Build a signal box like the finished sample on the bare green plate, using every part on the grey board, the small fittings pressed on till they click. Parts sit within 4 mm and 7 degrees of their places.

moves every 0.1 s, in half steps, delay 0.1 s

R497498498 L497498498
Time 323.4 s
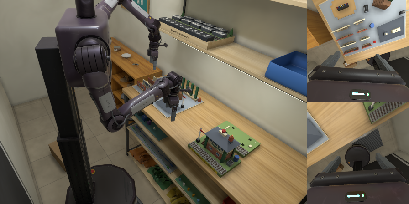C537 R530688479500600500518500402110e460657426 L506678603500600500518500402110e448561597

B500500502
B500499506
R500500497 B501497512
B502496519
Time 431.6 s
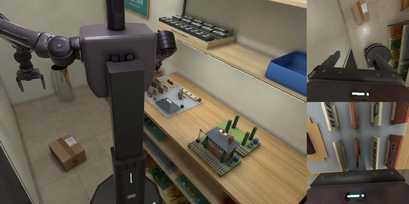C537 R508729625500600500418500443004e505642543 L325687523500600500595500530110e339570465

R507464499500494500500
R517450501503484500500
R527444503503470500500
R534444501504464499500
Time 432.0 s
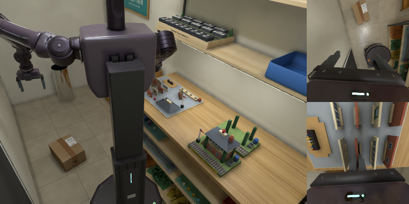C537 R510719626500600502426501433004e507646539 L325687523500600500595500530110e339570465

R540448499504464499500
R544466495504464499500
R550482492504464499500
R556492487504464499500
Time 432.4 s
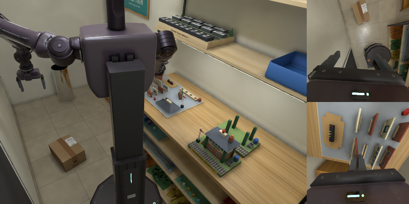C537 R520711626501600505447505415004e513651535 L325687523500600500595500530110e339570465

R559494484504464499500
R563494477504464496500
R568494473503464494500
R571494471503464494500
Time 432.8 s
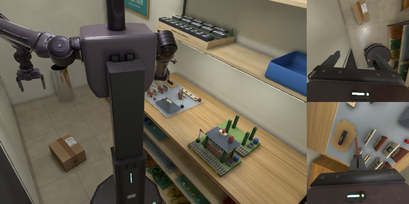C537 R531710622501600508470508405004e519655528 L325687523500600500595500530110e339570465

R574492468503464494500
R577494462503464494500
R578494461503464494500
R581494458502466493500
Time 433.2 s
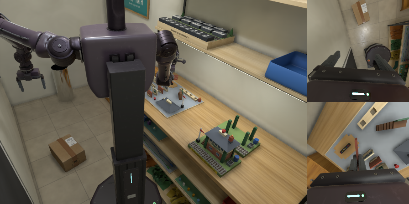C537 R548708615503599511498511401004e524659521 L325687523500600500595500530110e339570465

R583492454502466490500
R584492450502464490500
R586494449500464492500
R586494446499464490500
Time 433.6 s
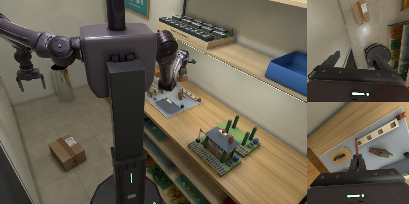C537 R566707605506599514526512404004e528662514 L325687523500600500595500530110e339570465

R586492443498464489500
R586492440496466490500
R586492437496466490500
R585492433496466490500
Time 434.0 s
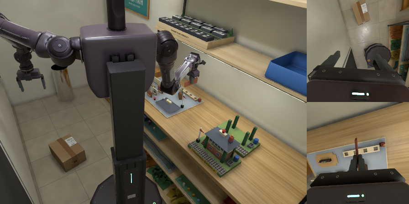C537 R585706592510599514552507415004e531663509 L325687523500600500595500530110e339570465

R585492433496466490500
R582492430495464488500
R582492427493464490500
R581492426492466491500
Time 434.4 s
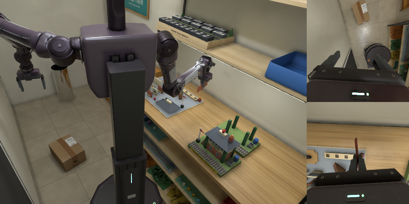C537 R604704577514598514574500432004e535663505 L325687523500600500595500530110e339570465

R577494424492466491500
R574492424490466493500
R571490421487466495500
R567492419487466498500
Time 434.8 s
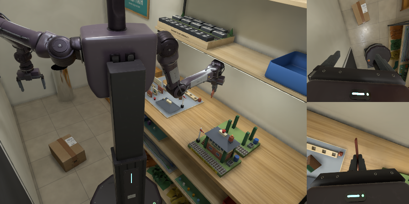C537 R621703561516598511589491455004e542661504 L325687523500600500595500530110e339570465

R563494418489466500500
R559492416489464500500e544484489
R556492416489464500500e546482485
R552492414490466501500e542482483
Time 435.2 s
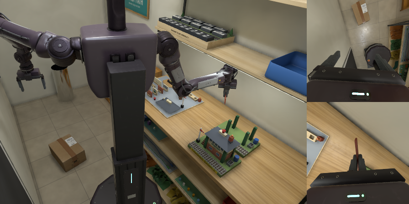C537 R635701543514599507597488482004e551658501 L325687523500600500595500530110e339570465

R546492414491466502500e540480482
R539492413491464502500
R535492414491464502500
R529492414493464504500
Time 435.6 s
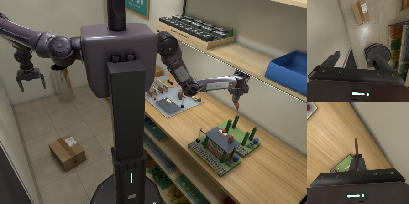C537 R645700524510599503599489510004e559653497 L325687523500600500595500530110e339570465

R524492413493464507500
R515492413494466508500
R509492413495466507500
R502492417497466506500
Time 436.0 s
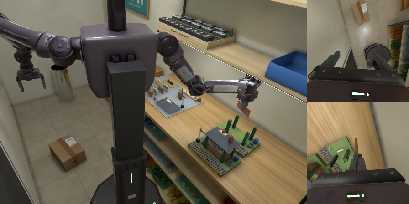C537 R649699505505600501593495537004e566649492 L326687523500600500595500530110e339570466

R498494423497468506500
R495494442498476504500
R495494459498484504500
R494498473500490503500
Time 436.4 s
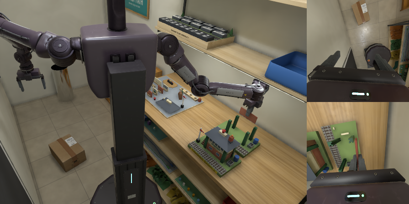C537 R649697490500600500582500557004e568647488 L325687522500600500595500530110e339570466

R496500484499494501500
R498500491
hold
R500498497
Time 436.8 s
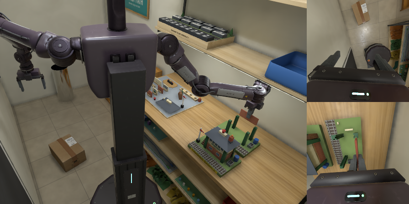C537 R649698488500600499581501559004e568647488 L325687523500600500595500530110e339570466

hold
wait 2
R497500500
R494500500
hold
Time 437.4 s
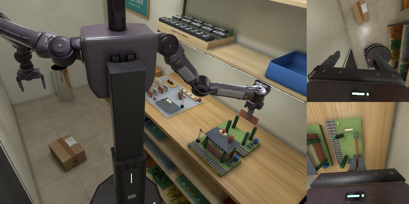C537 R648698488500600499581500559004e568647488 L325687523500600500595500530110e339570466

hold
R500498497
hold
R500500497
R500502497503500500500
R500506497
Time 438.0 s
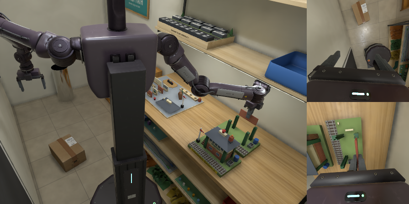C537 R648698488500600500581500559004e568647488 L325687523500600500595500530110e339570466

R500506497501498499500
R500504497501498499500
R500500497
hold
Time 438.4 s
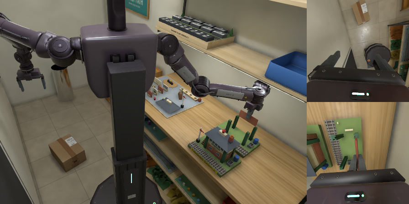C537 R648699488500600501580499560004e568647487 L325687523500600500595500530110e339570466

hold
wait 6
R500502497500502500500
R499504499
R499506499
